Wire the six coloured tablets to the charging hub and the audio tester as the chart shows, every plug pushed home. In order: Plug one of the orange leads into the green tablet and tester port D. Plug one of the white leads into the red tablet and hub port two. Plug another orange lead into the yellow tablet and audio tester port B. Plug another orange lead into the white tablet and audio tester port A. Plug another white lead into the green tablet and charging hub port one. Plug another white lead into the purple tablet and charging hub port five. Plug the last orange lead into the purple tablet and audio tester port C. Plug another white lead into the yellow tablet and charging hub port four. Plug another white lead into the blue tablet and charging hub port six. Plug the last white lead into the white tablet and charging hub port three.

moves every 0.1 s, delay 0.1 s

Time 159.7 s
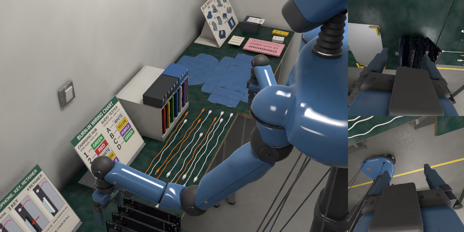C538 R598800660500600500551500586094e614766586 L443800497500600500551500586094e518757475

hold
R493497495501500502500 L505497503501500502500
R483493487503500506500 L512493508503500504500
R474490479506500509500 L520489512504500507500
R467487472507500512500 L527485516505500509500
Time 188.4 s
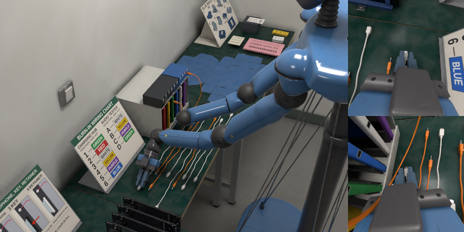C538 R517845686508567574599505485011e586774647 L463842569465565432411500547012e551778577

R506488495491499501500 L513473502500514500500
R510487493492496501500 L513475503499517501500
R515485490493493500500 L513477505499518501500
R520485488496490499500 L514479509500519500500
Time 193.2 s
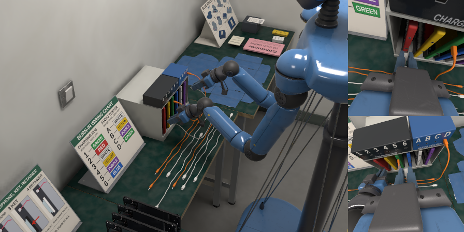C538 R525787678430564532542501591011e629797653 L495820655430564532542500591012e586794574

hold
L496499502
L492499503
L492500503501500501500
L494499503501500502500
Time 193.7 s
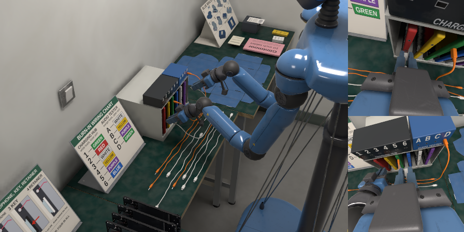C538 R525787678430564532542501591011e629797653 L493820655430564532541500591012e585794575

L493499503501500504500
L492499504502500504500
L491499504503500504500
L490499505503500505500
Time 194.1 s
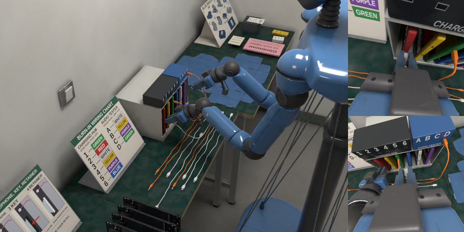C538 R525786678430564532542501591011e629797653 L493820656429562532541500591012e585794575

hold
L493498504
hold
hold
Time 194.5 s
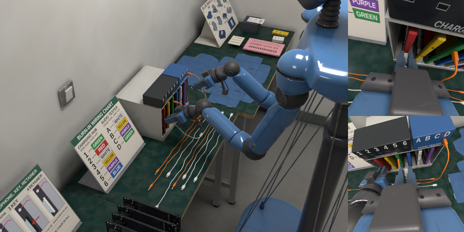C538 R525786678430564532542500591011e629797653 L492820656427560533541500591012e585794575

L496498502501500502500
L499498501501500501510
L500498501500500501509
hold
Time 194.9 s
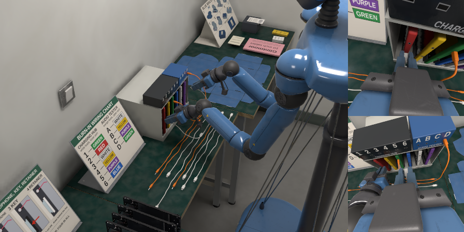C538 R525787679430564532542501591011e629797653 L492820656427560533541500591012e585794575

hold
hold
L500500499
hold
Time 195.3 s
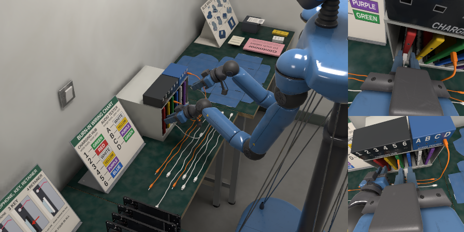C538 R525787679430564532542501591011e629797653 L492820656426559533541500591021e585794575

hold
hold
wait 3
L511495495499500497500
L523490490498500495500
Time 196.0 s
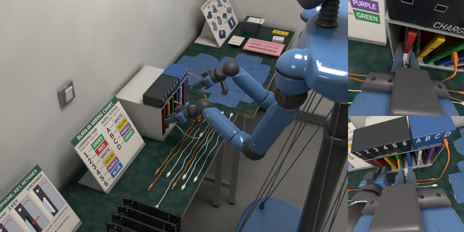C538 R525787678430564532542501591011e629797653 L492820656427560533541500591021e586794574

L534492485498500496500
L543496480499500497500
L547499478
L547500477
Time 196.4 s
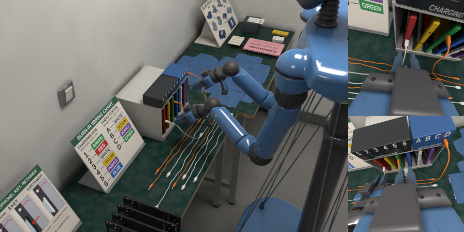C538 R525787679430564532542501591011e629797653 L506817650430564532541500591021e593797568

L543501473500499500500
R499500498 L536501467500497500500
R494500487 L518500460500494500500
R487500474 L500500453500492500500
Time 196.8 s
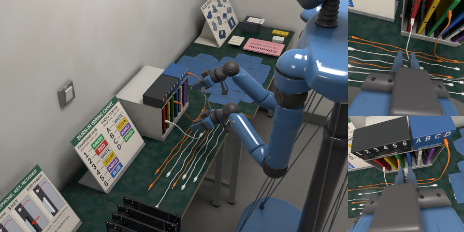C538 R525787678430564532542501591011e629797653 L525817638430564531540500592021e604798552

R481500463 L487501451500490500500
R477501456 L481501455500490500500
R474501457 L484500464499492500500
R472503464 L489500475499494500500
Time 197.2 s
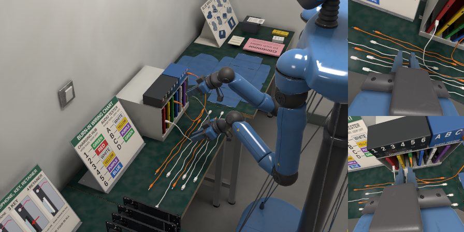C538 R517787663431564532542500591011e623795649 L521817617426564521527499596021e611798542

R470505484 L494499487
R469507503
R473505511 L500500501
R480502511
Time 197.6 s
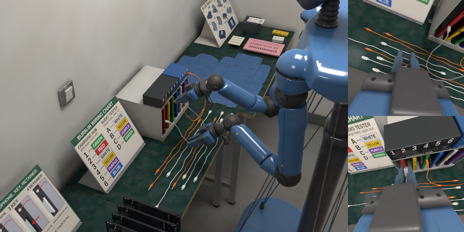C538 R504789654431565532542500591011e613791646 L518817610426565517522500598021e613797541

R489500507
R496499503
hold
hold
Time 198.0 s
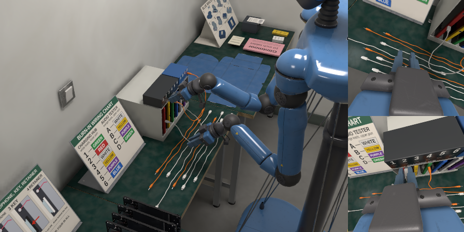C538 R497790658430564532542500591011e609789647 L518817610425565517522500598021e613797541

hold
hold
R496499501
R492499503
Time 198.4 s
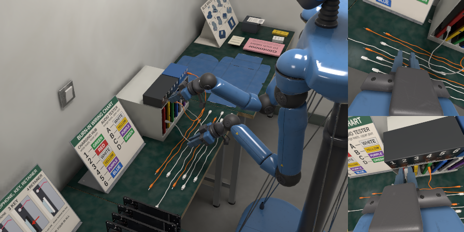C538 R497790658430564532542500591011e609790647 L518817610425565517522500598021e613797541

R492499503501500501500
R494499503501500503500
R494499503501500504500
R493499503502500504500
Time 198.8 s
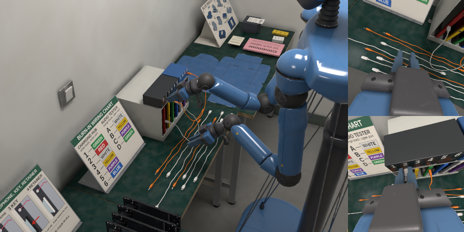C538 R495790659429563532542501591011e607789647 L519817610425564517522500598021e613797541

R491499504502500504500
R490498504502500505500
R491498504
hold
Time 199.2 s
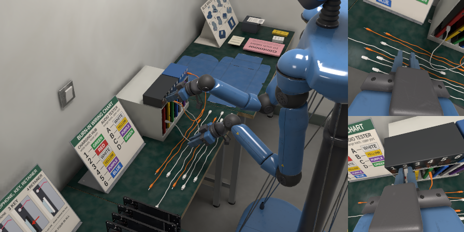C538 R494790659427560534542500591011e608789647 L519817610425564517522500598021e613797541

hold
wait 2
R493499502501499503500
R493499502502499505500
R493498502502500505500
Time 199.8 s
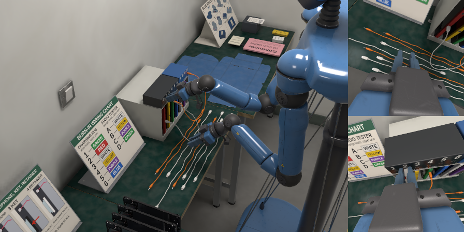C538 R494790659426559534541500591011e608789647 L519817610425564517522500598021e613797541

R493498502502500505500
R494498502502500505500
R494499502502500505500
hold
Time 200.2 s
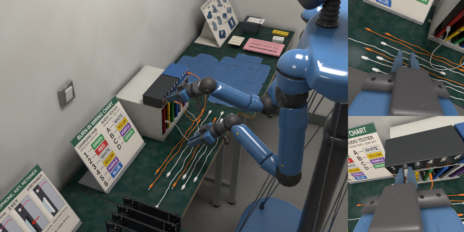C538 R494790659424554535542500591011e610790647 L519817610425564517522500598021e613797541

hold
R496499501
R499499500500500501510
R499499499500500501509
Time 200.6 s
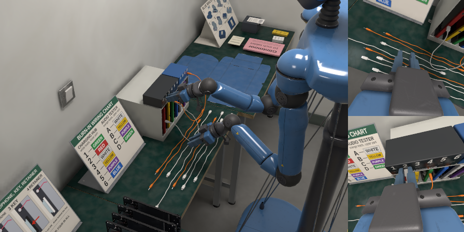C538 R494790659423553536542500591011e611791647 L519817610425564517522500598021e613797541

hold
hold
hold
hold
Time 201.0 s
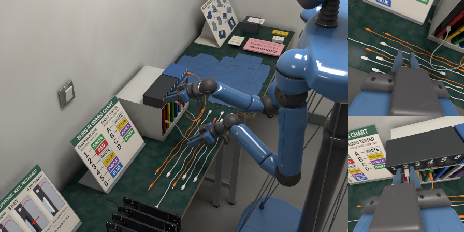C538 R494789659423553536542500591020e611791647 L518817610425565517522500598021e613797541

hold
R501499501
hold
hold
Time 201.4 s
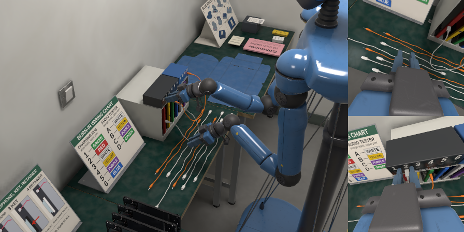C538 R494789659423553535542500591020e612791647 L518817610425565517522500598021e613797541

hold
R506497497498500496500 L497501498500497500492
R514494493496500492494 L493502497500493500500
R524493488496500491500 L490503497500490500500
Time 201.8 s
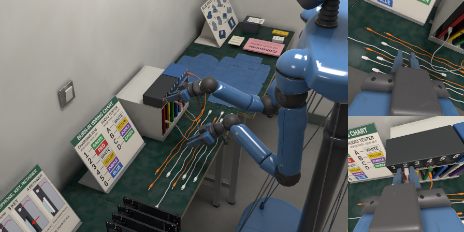C538 R496788658425556534542500591020e611791647 L517818610425564514518500598021e613797542

R534495485497500493500 L489504496500489500500
R542500485498502495500 L488504495500488500500
R546507489499504497500 L488504494500487500500
R545515501499508498500 L488504494500486500500
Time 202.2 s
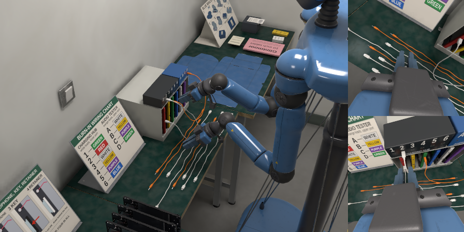C538 R512787652431564533543500590014e616793645 L512820608424565501501500600013e608798547

R541522513499512498500 L488505495500486500500
R536526522498514498500 L487505495500487500500
R533528526498515497500 L487505495499487500500
R532529527498516497500 L487505495499487500500
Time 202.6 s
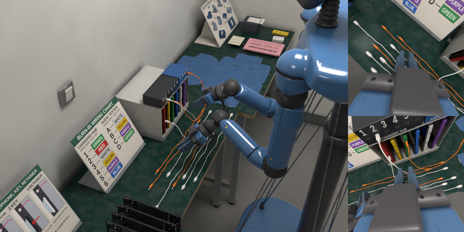C538 R529797659440567543559501581014e631797647 L506822605425564485480500598013e603799554

R532528527498516497500 L487504495500487500500
R532528527498516497500 L488504494500487500500
R532528527498516498500 L488504494500487500500
R531528527497516498500 L488504495500487500500
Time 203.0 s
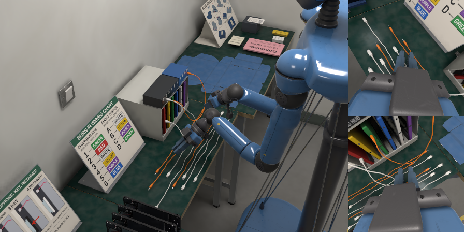C538 R543810671455571554577500564014e642798650 L501824603430564470460500592013e596798561

R530528528497517498500 L488505495500487500500
R526528527496517497500 L487505495500487500500
R522527526496517497500 L487504495500487500500
R518526525496517498500 L488504495500487500500
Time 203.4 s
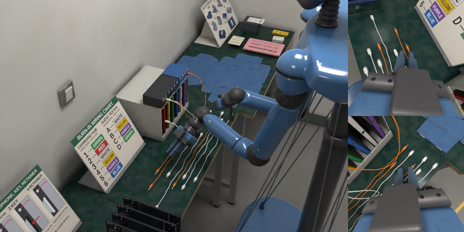C538 R556823684472576559591500542014e649798651 L495826600437564456442500582013e588796568

R516526524495517498500 L488505495500487500500
R514525523494517499500 L488505495500487500500
R510523523495517499500 L488504495500487500500
R504521523495517499500 L488504495500487500500
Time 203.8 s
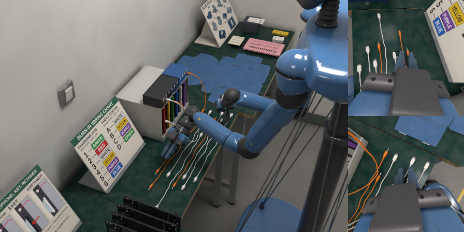C538 R563835694490581558599501517014e648799651 L489829598447564444427500568013e580792575

R496518522494517499500 L488505495501487499500
R483512521495516500500 L489505495501488499500
R472507520496515500500 L490504496500489500500
R473503515497512500500 L492502497500492500500
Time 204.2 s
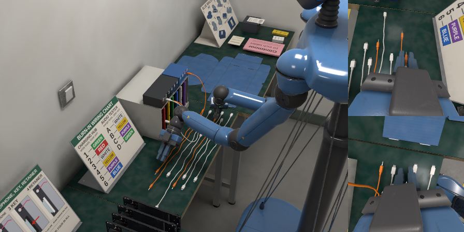C538 R558842704505585552600500491014e636798654 L484831596460564435415500553013e570787582

R480500509498508501500 L495501498500495500500
R489499505499504501500 L498500499500497500500
R496499502 L500499500
hold
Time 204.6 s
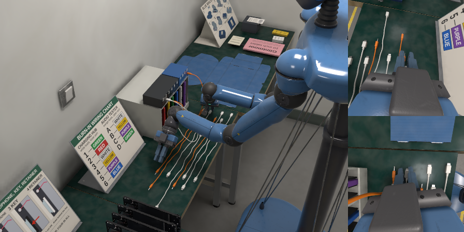C538 R550842708510587549598500480014e622794658 L482831595465564432411500546013e564783585

R500499500500500500500
hold
hold
R500500500
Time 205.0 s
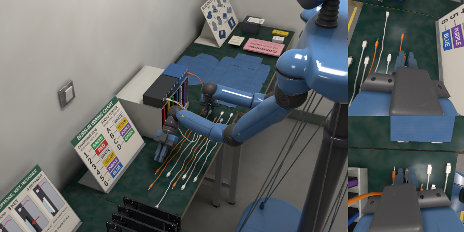C538 R550842708510587549598500480014e621794658 L482831595465564432411500546013e564783585

hold
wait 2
R496500500504500499503 L499509499500499500500
R492499501508500499500 L499518498
R489498502510500498500 L498523498500499500500
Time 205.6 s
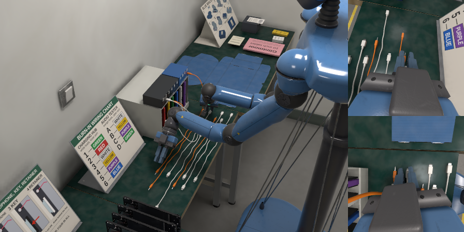C538 R549842709511584553598500480014e621794658 L482834595465564432411500546013e564783585

R488498502512500497500 L498525498
R487498502513500498500 L499521499
R487499501512500498500 L500515500501500500488
R489500501511500498500
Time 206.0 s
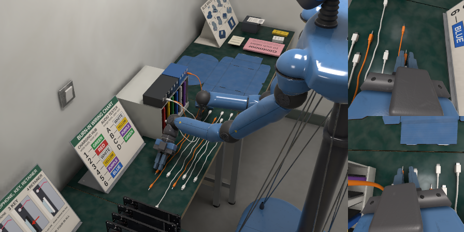C538 R544842709514573567598500480017e615792657 L481844594466564431411500545013e561780587

R491502501510500498500 L500502500
R494506500
R498510500
R500508500500500500500
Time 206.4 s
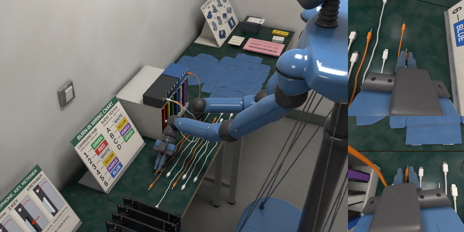C538 R540844710515565575598500480017e609789656 L481845594466564432411500545008e560780587

hold
hold
R500501500500500500482
hold
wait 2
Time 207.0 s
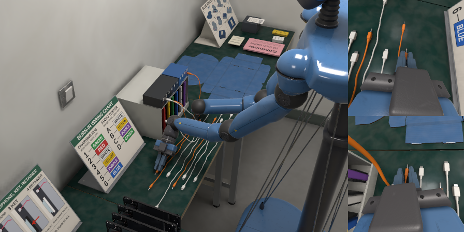C538 R540845710515564575598500480017e608789656 L481845594466564432411500545008e560780587

hold
hold
hold
hold
R500497499496499501500 L503488501500501500500
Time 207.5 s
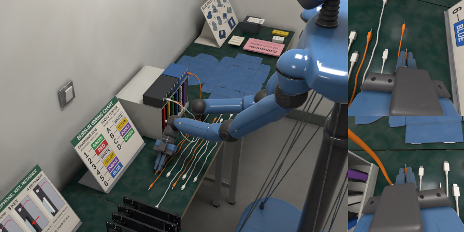C538 R540845710516564575598500480008e608789656 L481845594466564432411500545008e560780587

R501492497492499502500 L507474502500503500500
R504487495490500502500 L511465505500509500500
R506485493489499502500 L514461507499514500500
R513481488492493501500 L517463509499516500500
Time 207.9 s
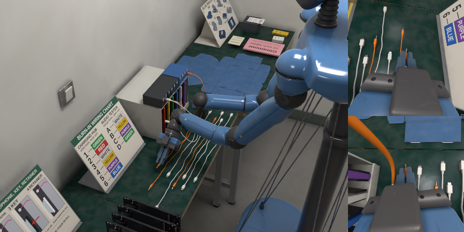C538 R541840707512575565598500481008e613791657 L485831597457565437417500556008e571788581

R520477482497488500500 L520468512499517500500
R523477479501485500500 L523474514499518501500
R523477478502484500500 L525479514499518501500
R520477481503484500500 L526483515500518500500
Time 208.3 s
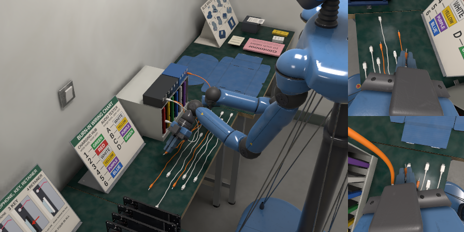C538 R550831700500576564600501500008e626796654 L494820602443564449433500574008e581793576

R515477485503484500500 L527485517500518500500
R508477488503484500500 L526488519500519500500
R502478492503484500500 L525489519500519500500
R497478495503484500500 L523490519500518500500
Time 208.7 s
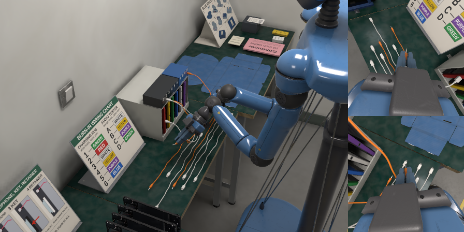C538 R555821693483574565597501525008e641798651 L506814610431564467457500590008e592796568

R494478498502484501500 L521492521500517500500
R491479500502484501500 L519493523500518500500
R489479501502484501500 L518494524500518500500
R488478501502484502500 L517495525500518500500
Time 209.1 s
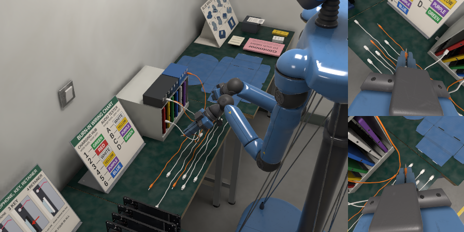C538 R552811693466571561588500548008e646798651 L515810620424564488484500599008e598798562

R488478501502484502500 L516496525500518500500
R488478502503484502500 L515496526500518500500
R488478502502484502500 L514497528500518500500
R488479501502484502500 L511497529500518500500
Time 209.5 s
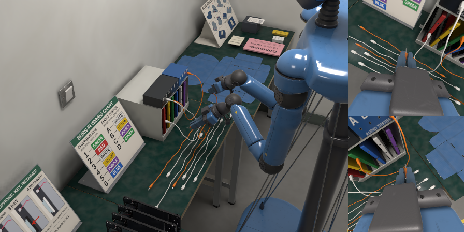C538 R547801693450568553573500569008e646798651 L522808631424564509512500599008e600798559

R487479501502484502500 L507497530500518500500
R487479502501484502500 L495498532500516500500
R486480503501484502500 L482499533501514499500
R478485507501486502500 L469499530501509499500
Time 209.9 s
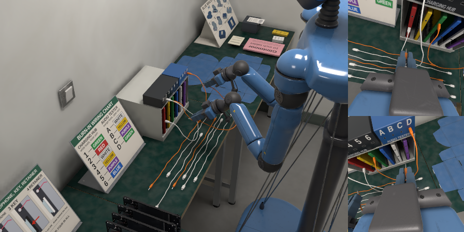C538 R541792694436566540553500585008e643798652 L522807645428564528536500593008e599798561

R470492511501490501500 L461499525
R466499514501494501500 L466499525
R466503515 L475499529
R474502512 L483499525
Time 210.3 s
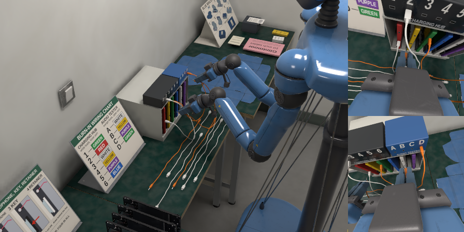C538 R527789699430564532541500591008e632797657 L508807658431565532541500591008e590795573

R482500508 L487499517
R490500505 L492499509
R496500502 L497499503
L499499501
